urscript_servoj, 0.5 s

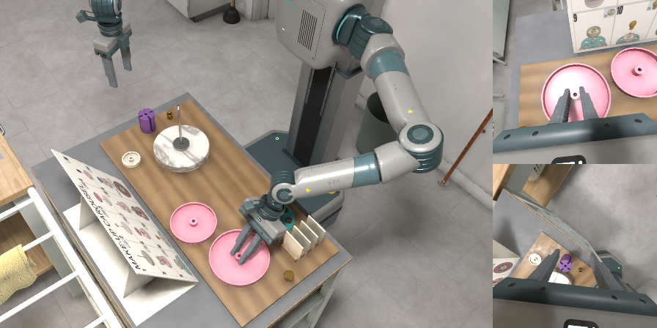R joints 106 33 -102 83 -77 89 -71, 685 -211 193, 0 0 -100, -86 -51 0, 75. L joints 97 62 -115 98 67 -47 48, 712 448 31, 50 0 -87, 0 -100 0, 23. Torso joints 721. Base. Camera 1101 863 1175, -42 -45 -79, -78 62 6
servoj([1.8492, 0.5736, -1.7740, 1.4562, -1.3384, 1.5462, -1.2468]) # right
rq_move(105) # right
servoj([1.6856, 1.0781, -2.0063, 1.7042, 1.1767, -0.8284, 0.8318]) # left
rq_move(208) # left
set_torso([0.721])
set_base([0.000, 0.000, 0.0000])

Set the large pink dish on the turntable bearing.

servoj([1.8495, 0.5743, -1.7739, 1.4576, -1.3384, 1.5461, -1.2462]) # right
servoj([1.7041, 1.0825, -1.9984, 1.7174, 1.1903, -0.8515, 0.8261]) # left
rq_move(255) # left
set_base([0.000, 0.000, -0.0002])
